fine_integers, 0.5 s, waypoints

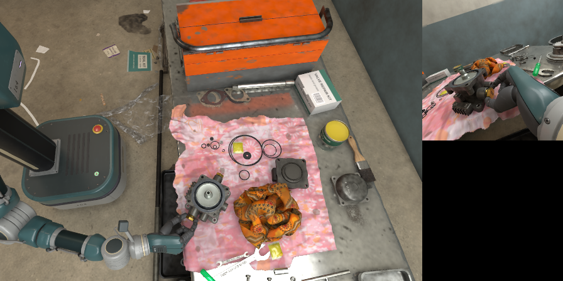R 516 -402 34, 65 61 -45, 75 -61 27, 12, tips 15 28 124, 15 66 126, 7 44 70, -10 40 62, -21 39 56. Camera 553 -514 862, 8 40 -91, 99 -15 2
51568,-40215,3450,-21569,-12557,-14999,1211,1508,2762,12420,1480,6583,12564,679,4363,6991,-987,4025,6195,-2090,3935,5623

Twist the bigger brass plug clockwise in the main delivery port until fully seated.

51560,-40221,3444,-21570,-12557,-14997,1916,900,2355,12410,2073,6985,12558,684,4356,7186,-975,4102,6369,-2150,4036,5764
